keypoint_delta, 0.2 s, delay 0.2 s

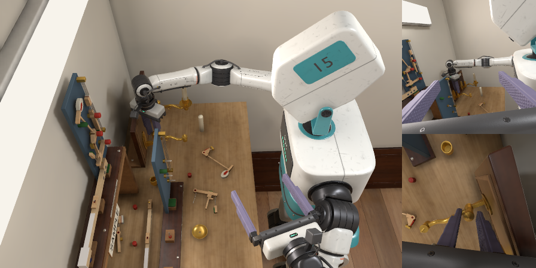R -258 1153 974, 1 100 0, -86 1 50, 32. L 99 809 492, -35 7 94, 94 5 34, 128. Base. Camera 1275, -5 77 64, 100 6 0

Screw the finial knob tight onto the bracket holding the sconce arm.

R499500499505499546498500457 L500500500500500500500500500 B500500500
